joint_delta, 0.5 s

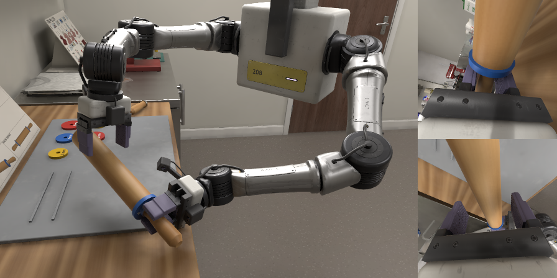R joints 95 14 -91 57 88 -86 -41, 696 -100 176, 15 0 -99, -98 11 -14, 76. L joints 65 23 -85 79 -33 -47 29, 732 71 89, 98 -19 2, -3 -24 -97, 31. Torso joints 314. Base. Camera 1079 440 517, -73 -51 -46, -59 81 3

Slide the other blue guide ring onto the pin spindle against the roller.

R514614523575509459501495 L499501504501499501507490
